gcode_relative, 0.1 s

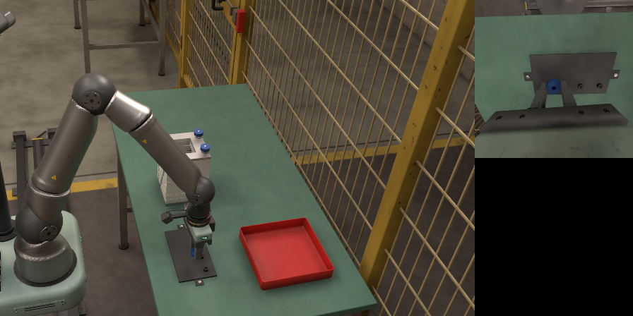R 444 -73 61, 0 0 -100, -6 100 0, 27. Base. Camera 104 -1162 1281, 29 74 -61, 95 -30 10

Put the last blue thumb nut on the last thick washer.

G91 G1 X-0.8 Y9.1 Z10.0 A0.1 B-0.2 C4.7 S0.1
